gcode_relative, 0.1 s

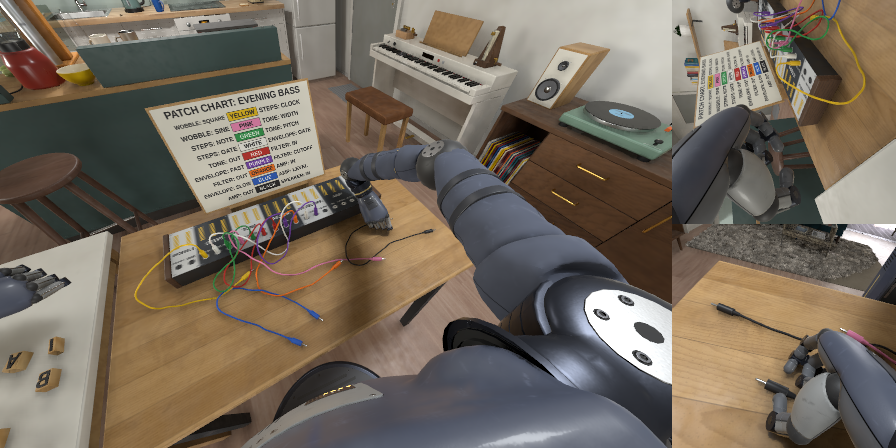R 511 -372 2, -4 -41 -91, -100 8 1, 14, tips 18 27 108, 17 70 113, 7 43 73, -10 40 64, -21 40 58. L 505 440 175, 70 12 -70, -18 98 0, 10, tips 17 -29 107, 17 -65 107, 6 -43 74, -10 -40 66, -21 -40 59. Base. Camera 120 -28 606, 58 -24 -78, -38 -93 0

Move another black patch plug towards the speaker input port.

T1 G91 G1 X1.2 Y-0.1 Z0.2 A0.0 B0.0 C0.0 S11.1
T1 M100 (thumb) -0.9 -0.3 0.7
T1 M100 (ring) 0.1 0.0 1.7
T1 M100 (little) -0.3 0.1 1.0
T2 G91 G1 X0.0 Y0.0 Z0.0 A0.0 B0.0 C0.0 S10.5
